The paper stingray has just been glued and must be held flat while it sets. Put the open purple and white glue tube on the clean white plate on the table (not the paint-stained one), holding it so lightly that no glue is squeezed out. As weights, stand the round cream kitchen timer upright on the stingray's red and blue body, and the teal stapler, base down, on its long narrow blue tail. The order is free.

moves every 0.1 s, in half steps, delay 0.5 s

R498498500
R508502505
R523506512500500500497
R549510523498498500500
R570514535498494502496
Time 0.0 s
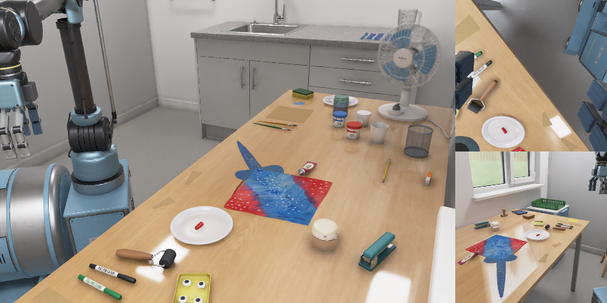C526 R384590452500600499478501597120

R585518544498490502500
R593520546498488500497
R595520549498488500500
R597518551500486500496
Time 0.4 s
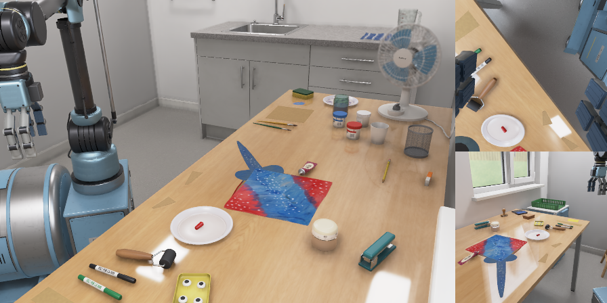C526 R387591453500600499478501597117

R597518549500486500500
R597520547498486500496
R597520547498486500500
R597520549500486500497
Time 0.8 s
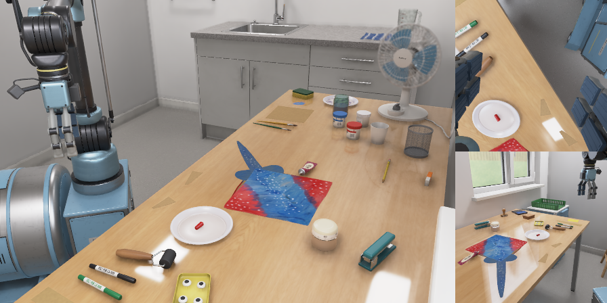C526 R406595462498600497471502596109

R597520549500486500500
R597520549500486500496
R597518547500486498500
R597518547500486498496
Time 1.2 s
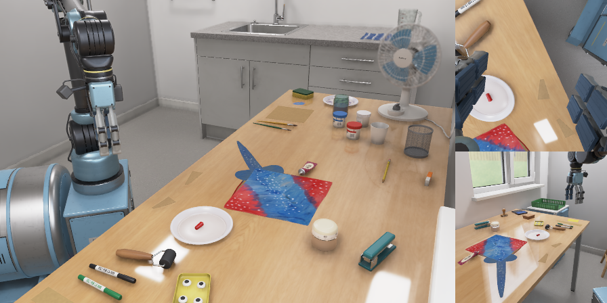C526 R426599473497600495462503592100

R599518549498486500500
R599520547498486500496
R599520547500486500500
R597518547500486500496
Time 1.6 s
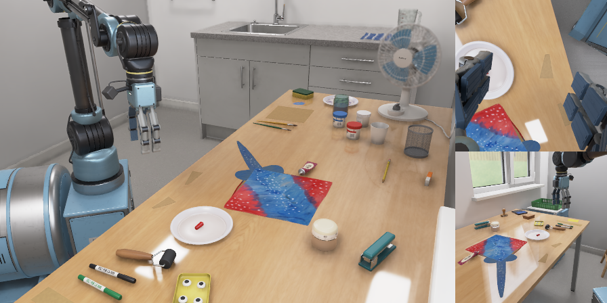C526 R447604483496600494453503588092

R599518547500488500500
R599520549500486500497
R599522549500486502500
R597522547500486502495
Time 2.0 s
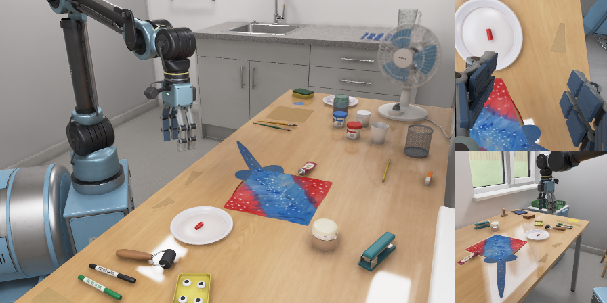C526 R468608493495600492444504583083

R597524547500486500500
R597526547500486500497
R597528547500486500500
R595530545500486502496
